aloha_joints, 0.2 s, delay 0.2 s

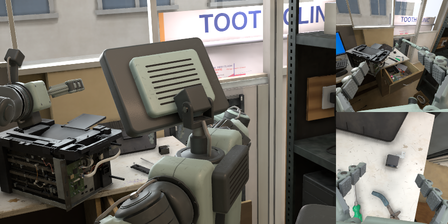R joints 43 76 -24 59 -118 76 19, 529 -784 813, 31 -30 -90, -69 -72 0, 116. L joints 65 47 -4 132 -70 68 28, 368 68 1216, 28 -95 -13, -92 -30 26, 116. Torso joints 278. Camera -230 761 1399, 42 -87 -26, -91 -42 -6
[1.130, 0.812, -0.074, 2.299, -1.223, 1.195, 0.483, 1.00, 0.745, 1.318, -0.427, 1.029, -2.058, 1.330, 0.339, 1.00, 0.278]

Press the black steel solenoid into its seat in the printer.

[1.130, 0.812, -0.074, 2.299, -1.223, 1.195, 0.483, 1.00, 0.751, 1.307, -0.431, 1.022, -2.072, 1.327, 0.358, 1.00, 0.278]
